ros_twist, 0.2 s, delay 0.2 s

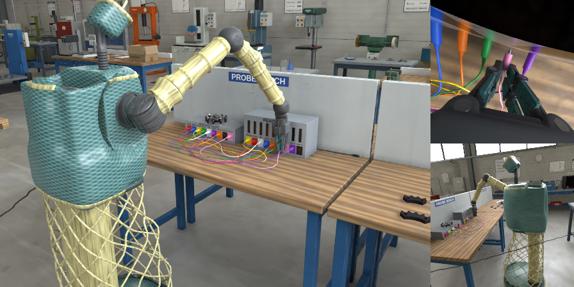R 843 -406 62, 7 0 -100, 4 -100 0, 13. Base. Camera -948 -1403 774, 73 60 -32, 63 -78 -2

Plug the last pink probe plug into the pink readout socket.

twist: {linear: {x: 0.007, y: -0.003, z: -0.001}, angular: {x: 0.00, y: 0.00, z: 0.00}}
gripper: {position: 0.007}
cmd_vel: {linear: {x: 0.000, y: 0.000}, angular: {z: 0.00}}
